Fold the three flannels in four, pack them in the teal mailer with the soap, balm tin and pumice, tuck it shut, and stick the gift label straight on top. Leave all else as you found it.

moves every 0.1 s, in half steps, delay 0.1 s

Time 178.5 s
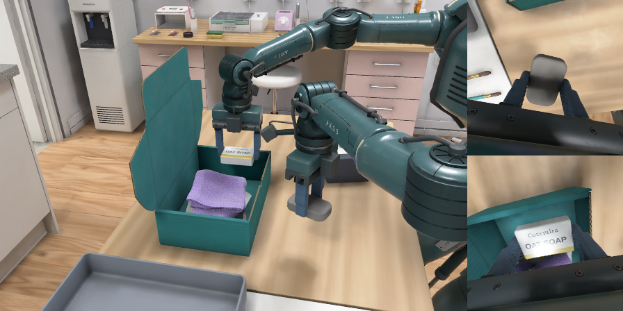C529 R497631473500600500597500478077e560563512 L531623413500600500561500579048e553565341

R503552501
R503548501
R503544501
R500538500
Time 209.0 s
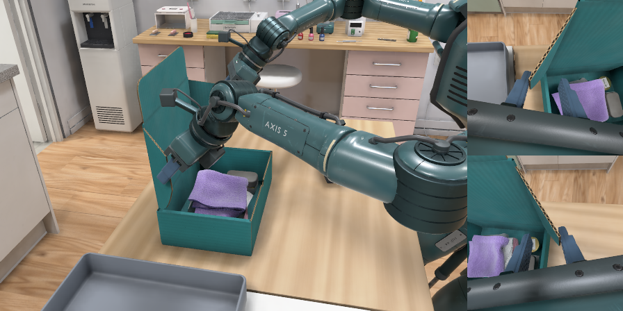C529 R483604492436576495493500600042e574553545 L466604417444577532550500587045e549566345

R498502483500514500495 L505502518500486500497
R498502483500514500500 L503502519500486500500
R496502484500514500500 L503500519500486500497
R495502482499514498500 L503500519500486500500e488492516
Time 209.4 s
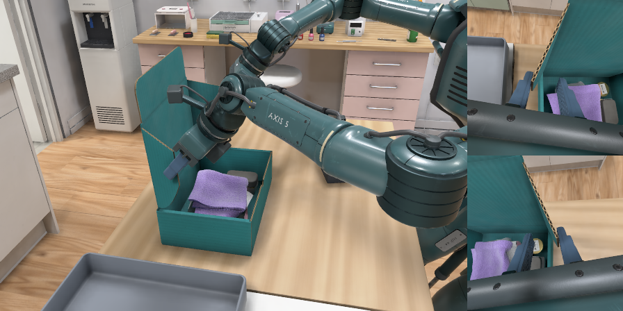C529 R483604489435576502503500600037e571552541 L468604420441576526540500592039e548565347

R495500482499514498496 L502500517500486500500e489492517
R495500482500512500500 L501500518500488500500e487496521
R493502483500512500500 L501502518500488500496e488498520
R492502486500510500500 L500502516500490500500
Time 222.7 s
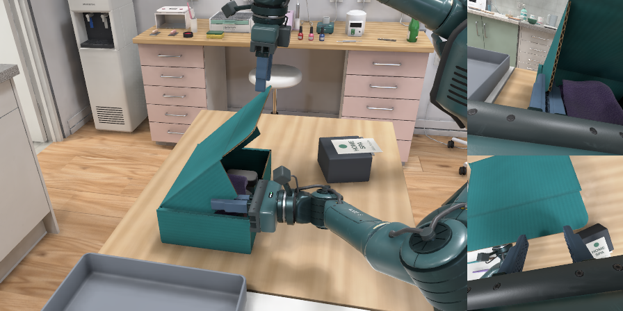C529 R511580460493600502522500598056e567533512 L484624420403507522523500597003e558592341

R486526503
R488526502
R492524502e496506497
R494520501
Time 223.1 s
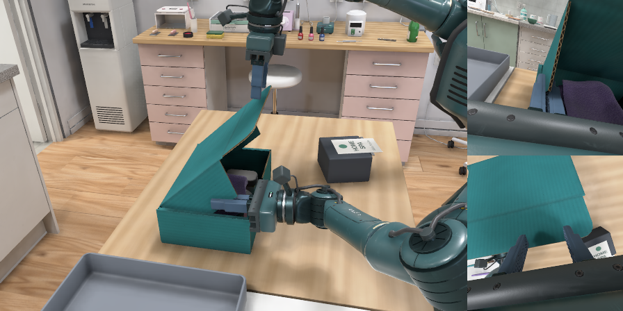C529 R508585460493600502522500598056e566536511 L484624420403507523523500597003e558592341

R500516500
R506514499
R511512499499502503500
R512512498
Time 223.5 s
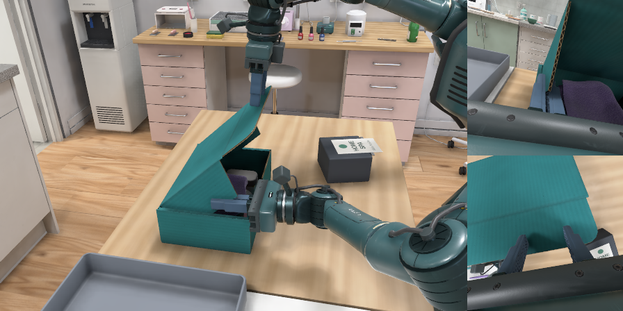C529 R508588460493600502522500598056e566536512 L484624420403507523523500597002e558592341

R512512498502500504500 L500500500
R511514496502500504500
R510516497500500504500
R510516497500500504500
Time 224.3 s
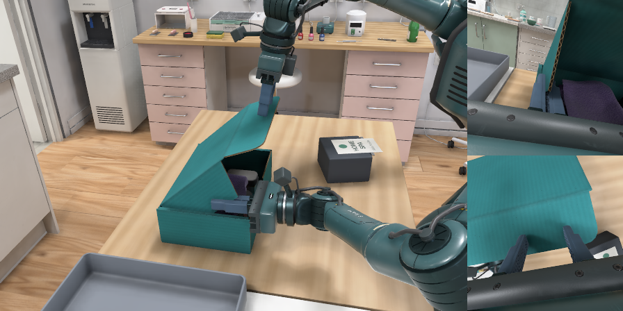C529 R512593460485599503522500598056e567535517 L484625420403506523523500597003e558592342

R505526497501500511500
R504526498502500512500
R504524498503500510500
R504520498502500508500
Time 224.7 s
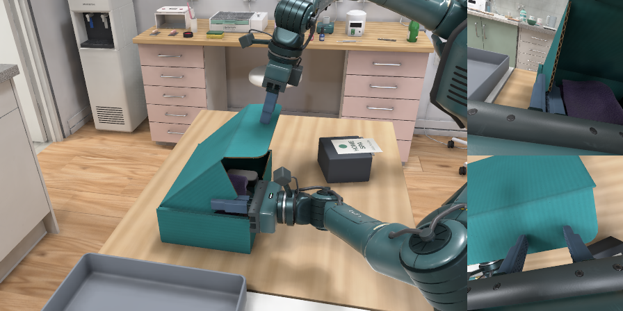C529 R513598459477597505522500598056e568535519 L484625420403506523523500597003e558592342

hold
hold
hold
R500512500501500506500
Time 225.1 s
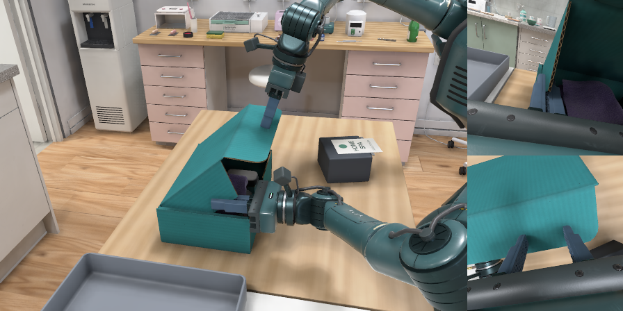C529 R514600459473596506522500597056e568535519 L484625420403506523523500597003e558592342

R500520500503500514500
R499524498505500518500
R499526498505500518500e503490494
R497526499504498520500
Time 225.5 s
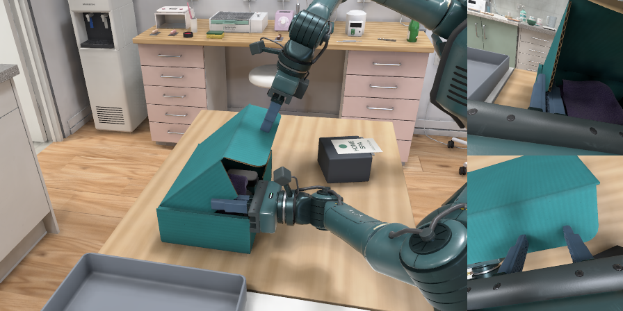C529 R513602459464593508523500597056e568534519 L484624420403506523523500597003e558592342

R497524499504498520500
R496522500504500520500
R494522501504500520500 L500502500501498497500
R494520501504500520500
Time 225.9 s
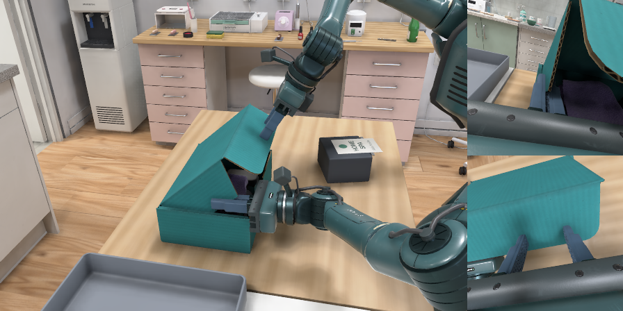C529 R513607459450586511522500598056e569533518 L484624420403506523523500597003e558592342

R492520502503500519500
R489518501503500519500
R489518501502500517500
R489518501502500517500
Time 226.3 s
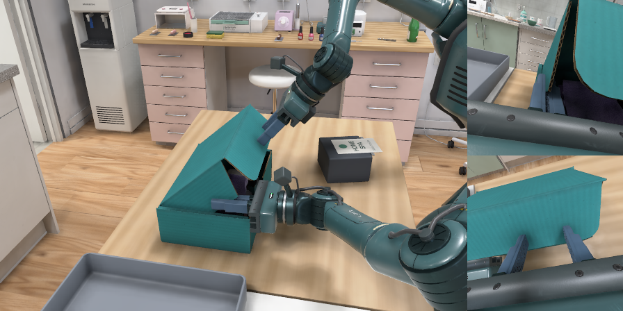C529 R511610460438577514522500598056e568532515 L484625420403506522522500597003e558592342

R488518502502500517500
R486516503504500516500
R486516503504500516500
R486514503502500515500
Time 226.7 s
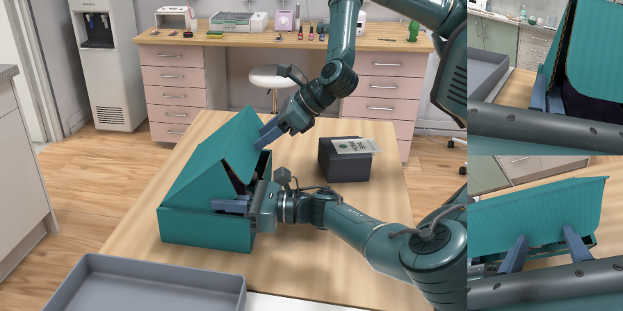C529 R509612460428568516522499598056e567534512 L484625420403506522522500597003e558592342

R486514503502500515500
R484512504502500515500
R484510504504500516500
R484506504504502516500
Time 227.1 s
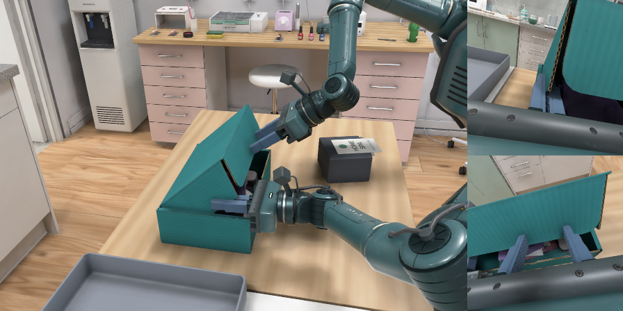C529 R506615461420558517522500598056e565537508 L484625420403507522522500598003e558592342

R482504505504502516500
R482504505503500514500
R486502503501500511500
R490500503501502506500
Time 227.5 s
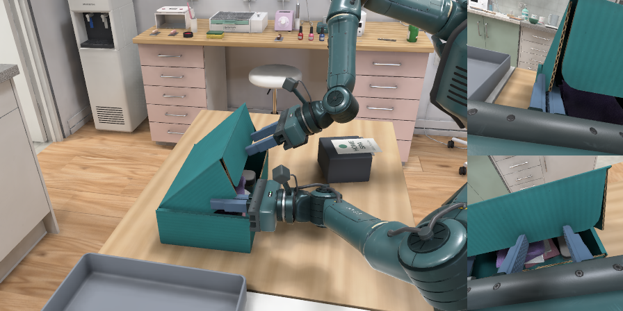C529 R504616461415549519521500598056e564539506 L484624420403508521521500598003e558592342

hold
hold
R500494500
R506490499501500497500
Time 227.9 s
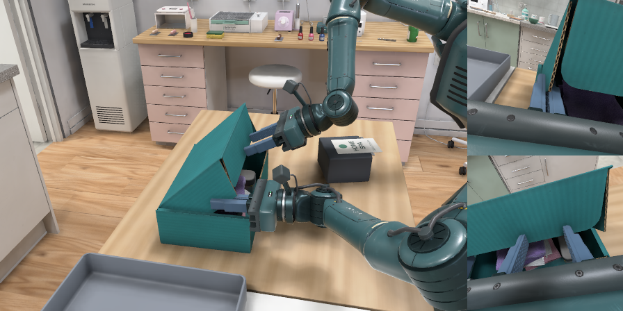C529 R503616461414547519522500598056e564540506 L484624420403508521521500598003e558592342

R511488499499500494500
R513486499499502494500
R515484498499502494500e507480501
R516482496499502494500
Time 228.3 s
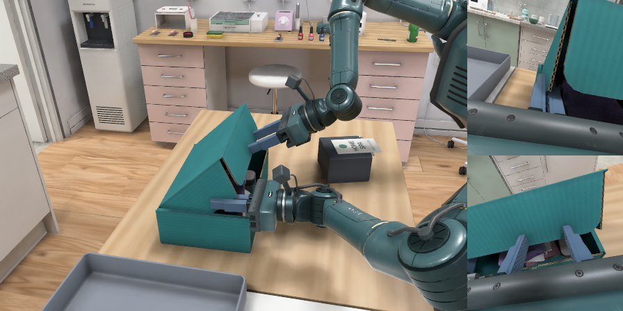C529 R506614461416550518521500598056e565538507 L484624420403507521521500598003e558592342

R516484496499502494500
R514484497497500495500
R511486496498500496500
R510490497
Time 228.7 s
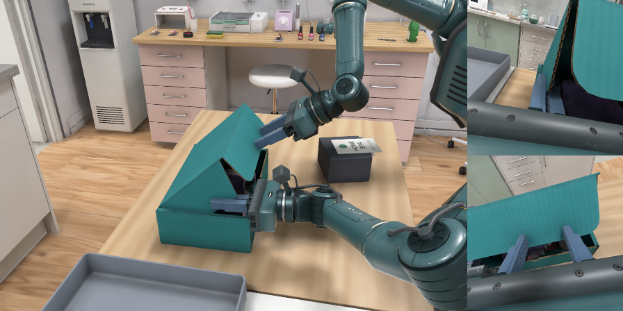C529 R510610460418555518522500598056e567534508 L484625420403507521521500598003e558592342

R506496499501500497500
hold
hold
R504492500500502496500
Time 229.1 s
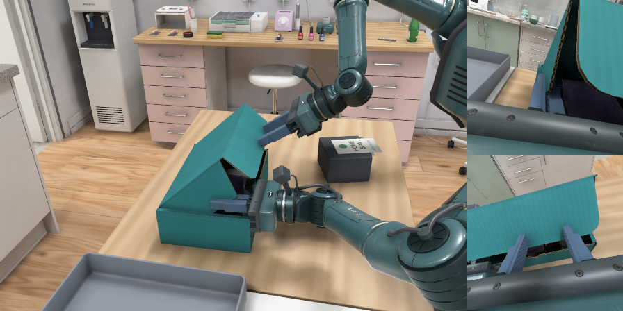C529 R511609460419556518522500598056e567532508 L484625420403507521521500598003e558592342

R508484498499502489500
R510476497496500484500
R510474497495498482500
R511472499495500482500
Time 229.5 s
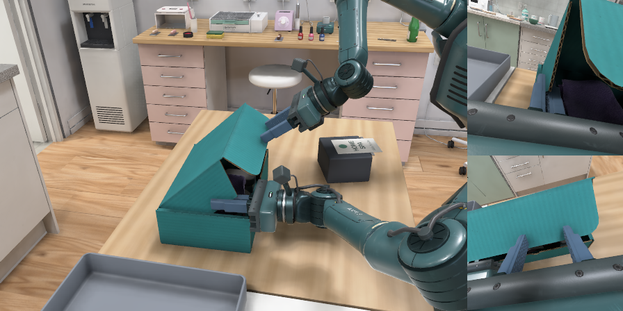C529 R513606459423562518522500598056e568530510 L484625420403507521521500598003e558592342

R508474498496500480500
R506474499496500480500
R506476499496500480503
R502476499496500480500
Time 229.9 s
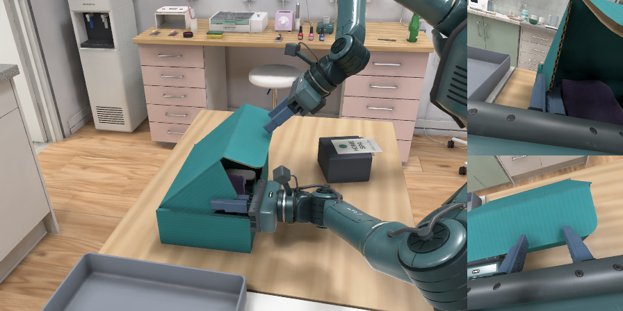C529 R514600459433573515522500598056e571527515 L484625420403507521521500598003e558592342

R498476501495500478500
R493476504494500476500
R487476505495500475505
R481476506495500475500
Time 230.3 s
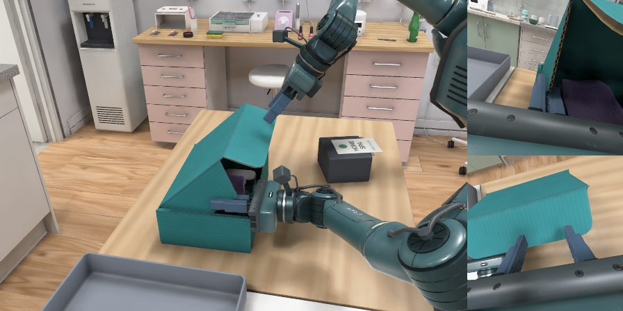C529 R514595459446583512522501598059e572526519 L484625420403507521521500598003e558592342

R478476505495500475503
R474480507495500478500
R473484508496500480500
R471488509497500481500 L500500500
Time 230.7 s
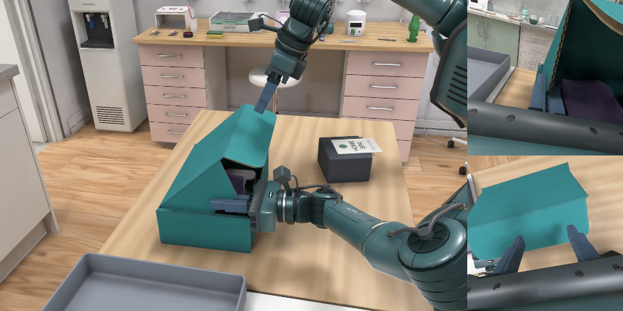C529 R510590460462592508522500598067e570529519 L484625420403507521521500598003e558592342

R468492508497500481505
R462504510497500486500
R457514513498500488503
R449528515498500488500
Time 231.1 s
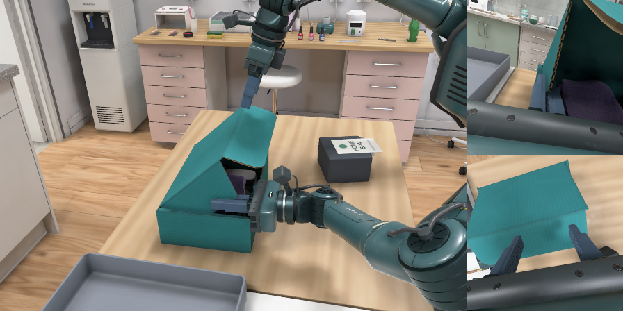C529 R501589462476597505522500598075e566536513 L484625420403507521521500598003e558592342

R441536517496500489500
R441544517497502490500
R444544515499502494504
R458540512500500496500
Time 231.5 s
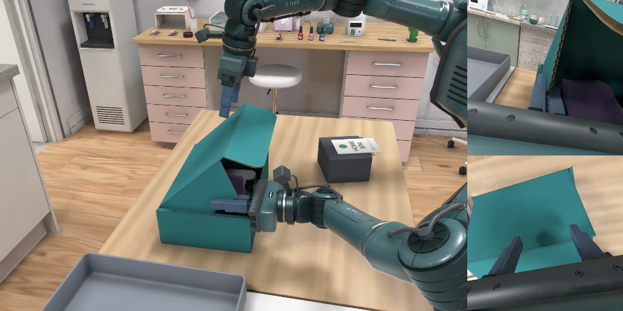C529 R491596465484599503522501598075e563544505 L484625420403507521521500598003e558592342

R471534509501500497500
R484528504
R496522500
R502518499
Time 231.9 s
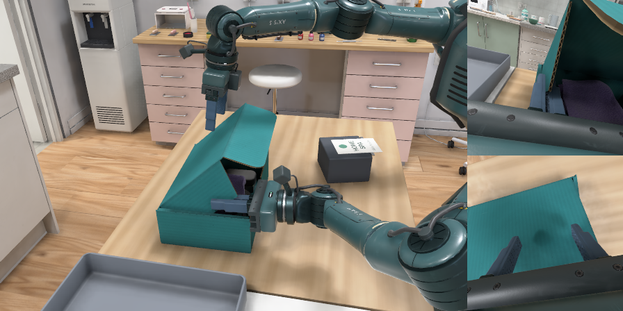C529 R484604467487599503522500598079e561553494 L484625420403507521522500598003e558592342

R504516500
R506514499
R504512500
R504508498
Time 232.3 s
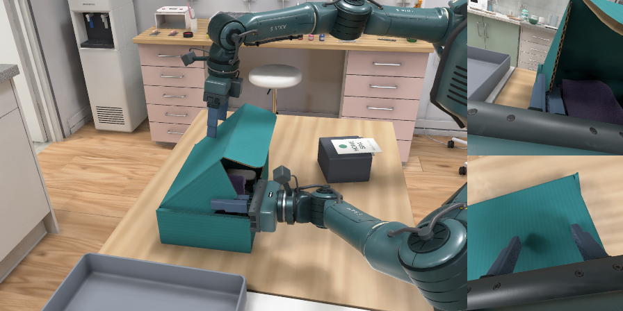C529 R485607467486599503522500598079e561553497 L484625420403507521522500598003e558592342

R505506497
hold
R503504501
hold
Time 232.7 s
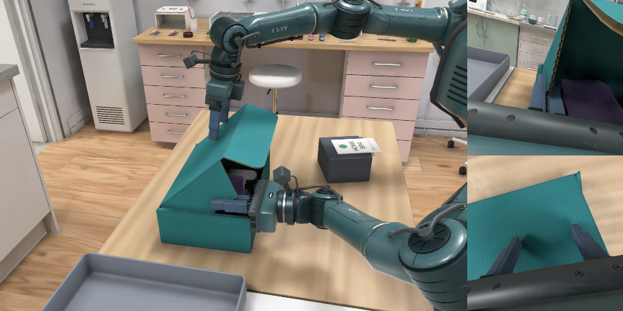C529 R486608467486599503522500598079e561553499 L484625420403507522522500597003e558592342

R502502499
L500498500500500500520
hold
hold
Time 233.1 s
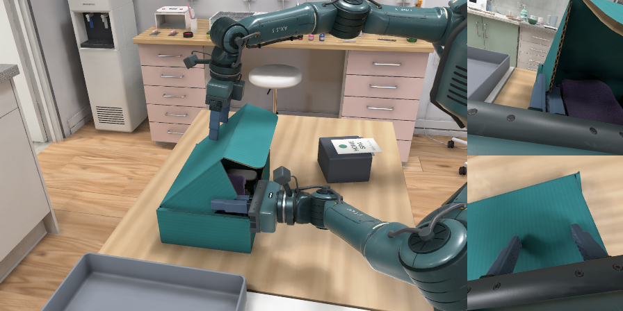C529 R486609467486599504522500598079e561553499 L484625420403507522522500597004e558592342

hold
L502500499
L514500497
L530500492
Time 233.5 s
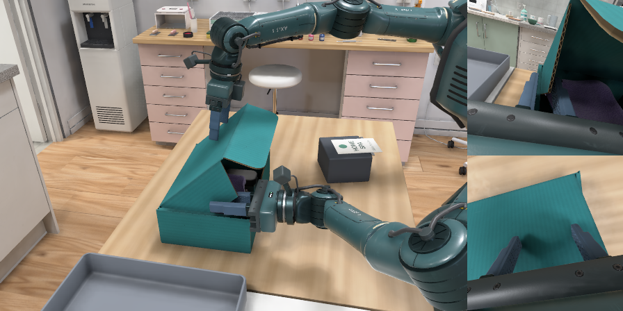C529 R486609467486599503522500598079e561553499 L484624420403507522522500597023e558592342

L551498488
L567496486e520494478
L572494485e520492475
L572492485500500500497e523494476
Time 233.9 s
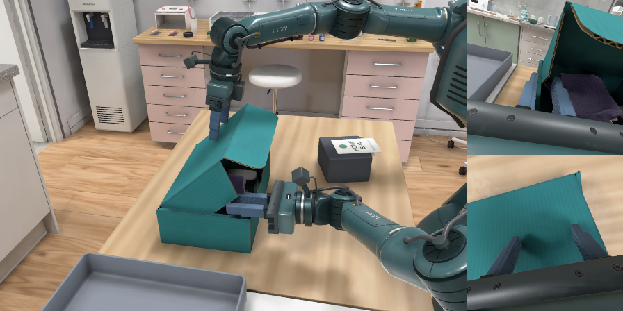C529 R486609467486599503522500598079e561553499 L494624418403507522522500597023e562591338

L572490490499504498500e525492475
L570484498501510497500
L561478507500514496500
L548474517497514495493
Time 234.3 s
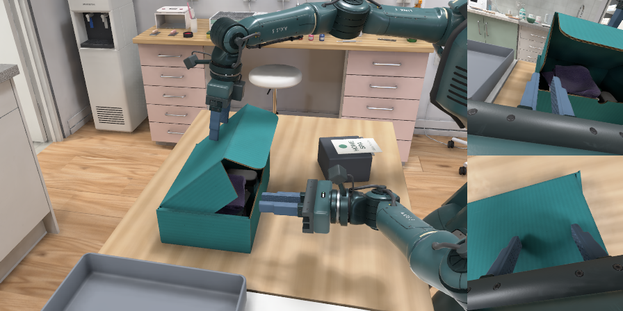C529 R486609467486599503522500598079e561553499 L510621416404508526526500597020e567589332

L530468529497512495500
L515464540498510492496
R500502500 L511460549496508489500
R502504499 L512458555495508487494
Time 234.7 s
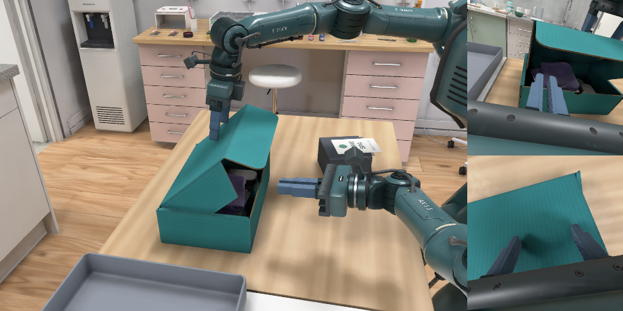C529 R486609467486599503522500598079e561553499 L517615422407513534534500594007e568587331

R504506498 L513464557495506487500e452496540
R504508500 L510476556496502489500
R506508499 L505488554496498489500
R506508499 L497496552496492489500
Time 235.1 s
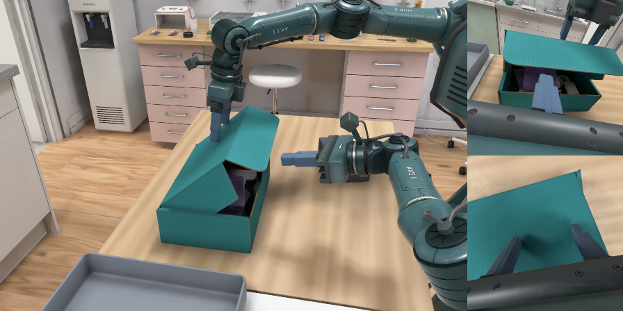C529 R487610466486599503522500598079e561553500 L520607433410523537538500592000e558587339

R508510498 L492498552497486490500
R506510499 L487500551497482490500e451518593
R506510499 L484502545498482492500
R505508497 L484500536499482494500
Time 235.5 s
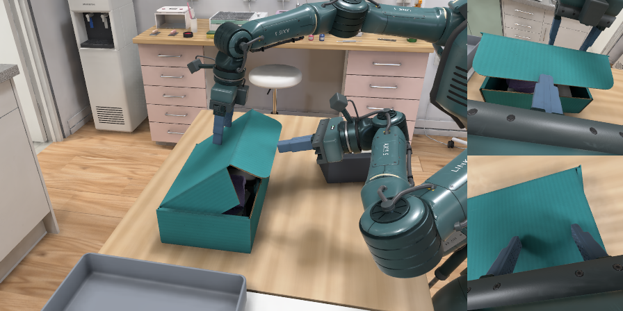C529 R488611466486599503522500598079e561553502 L518607445409531528530500595000e548591357

R504506498 L491502521
hold
hold
hold
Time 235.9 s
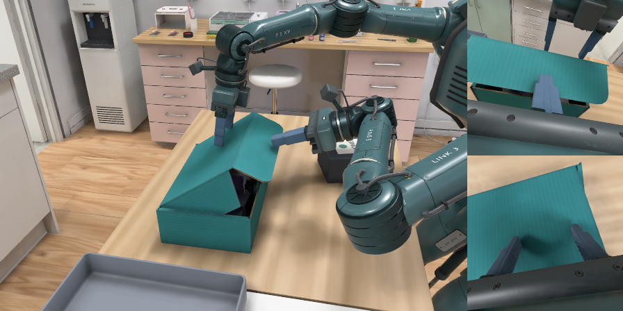C529 R489612466486599504522500598079e561553503 L516607450408534521522500598000e544593367

L497506499
L496510500
L494514501
L494516501
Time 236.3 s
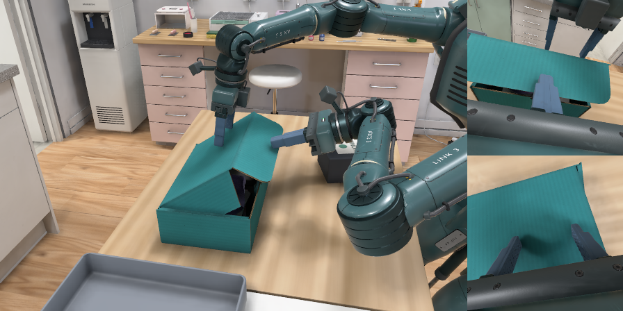C529 R489612466486599504522500598079e561553503 L516608450408534521522500597000e544594366

L494516501
R500502500 L494516501
R502502499 L494518501501500502500
L494518501
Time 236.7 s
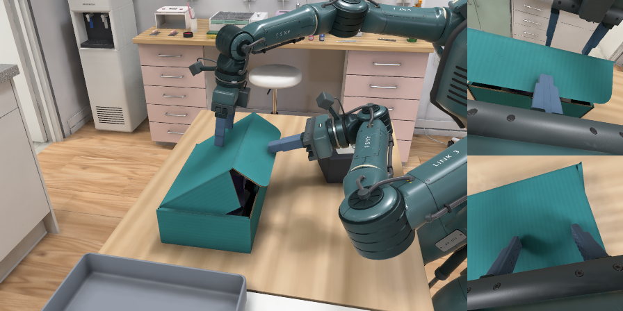C529 R489612466486599503522500598079e561553503 L514611450408534521522500597000e545595366

R500502500 L494516501500500504500
R500502500 L492516502e501502502
L490518503500500504500e499500503
R501502502 L488516502500500504500
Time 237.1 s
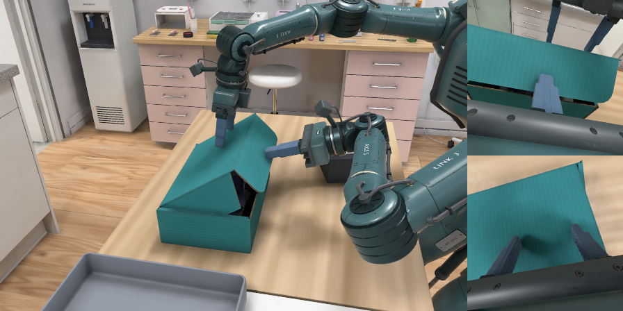C529 R489613466486599503522500598079e561554503 L513615450407531521522500598000e546596366

R503504501 L488516502502500504500
L488514502502500504500
R502504499 L488514502500500504500
R502506499 L489514501500500504500
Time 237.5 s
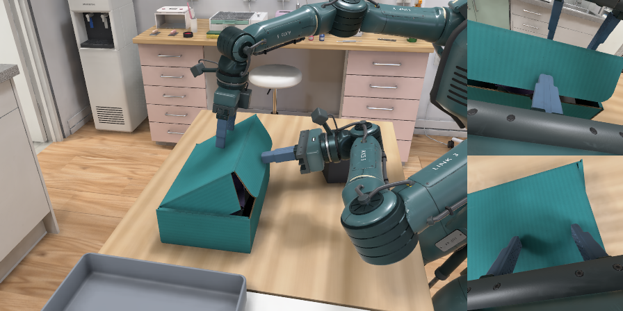C529 R490613466486599503522500598079e561554504 L511618451406528521522500597000e546597366

R502506499 L490514503
R502506499 L490510503501500502500
R502506499 L490510503501500502500
R502506499 L492510502501500502500
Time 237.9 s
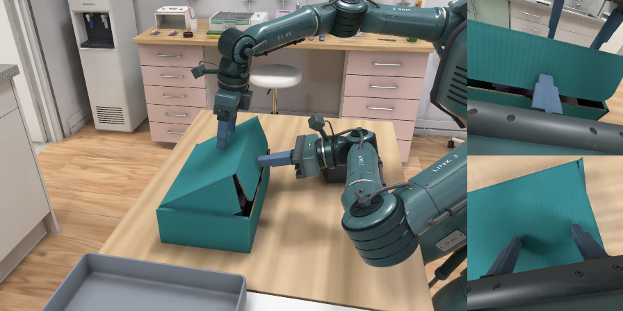C529 R490614466486599503522500598079e561554505 L509621451406526521522500598000e547598366

R502506499 L494508501
R502506499 L494506501
hold
hold
